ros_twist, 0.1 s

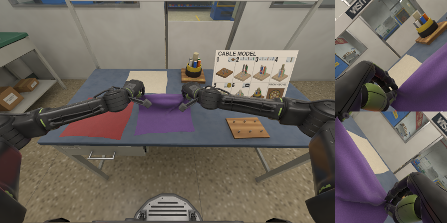R 599 -98 885, 44 1 -90, 82 41 41, 0, tips 16 42 123, 21 56 125, 4 57 125, -12 52 122, -28 54 110. L 583 136 913, 47 -2 -88, -86 21 -46, 0, tips 16 -46 121, 22 -57 126, 4 -54 124, -13 -51 122, -28 -53 109. Base. Head 0 48. Camera 102 0 1321, 67 0 -74, 0 -100 0

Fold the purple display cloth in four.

right_twist: {linear: {x: -0.001, y: 0.003, z: -0.003}, angular: {x: 0.00, y: 0.00, z: 0.00}}
right_gripper: {position: 0.000}
right_thumb: {thumb_x: 0.000, thumb_y: 0.000, thumb_z: 0.000}
right_index: {index_x: 0.000, index_y: 0.000, index_z: 0.000}
right_middle: {middle_x: 0.000, middle_y: 0.000, middle_z: 0.000}
right_ring: {ring_x: 0.000, ring_y: 0.000, ring_z: 0.000}
right_little: {little_x: 0.000, little_y: 0.000, little_z: 0.000}
left_twist: {linear: {x: 0.000, y: 0.000, z: 0.000}, angular: {x: 0.00, y: 0.00, z: 0.00}}
left_gripper: {position: 0.000}
left_thumb: {thumb_x: 0.000, thumb_y: 0.000, thumb_z: 0.000}
left_index: {index_x: 0.000, index_y: 0.000, index_z: 0.000}
left_middle: {middle_x: 0.000, middle_y: 0.000, middle_z: 0.000}
left_ring: {ring_x: 0.000, ring_y: 0.000, ring_z: 0.000}
left_little: {little_x: 0.000, little_y: 0.000, little_z: 0.000}
cmd_vel: {linear: {x: 0.000, y: 0.000}, angular: {z: 0.00}}
head: {pan: 0.00, tilt: 0.00}
